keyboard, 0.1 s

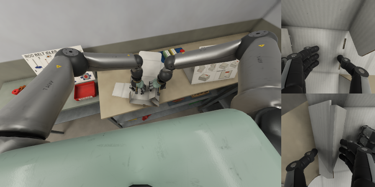R 124 653 396, -9 98 20, -99 -10 6, 58, tips 0 -38 145, 23 39 147, 0 37 147, -23 37 147. L -21 676 388, 1 100 0, -99 1 13, 49, tips 0 34 144, 23 -33 146, 0 -33 146, -23 -33 146. Base. Head -11 62. Camera 696, 0 88 47, 100 0 0

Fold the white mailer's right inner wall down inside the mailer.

R> d7 r4 s2 i1 e1 j5 z20 thumb 0 -4 0 index 0 6 0 middle 0 4 0 ring 0 3 0 L> z2 index 0 -1 1 middle 0 -1 1
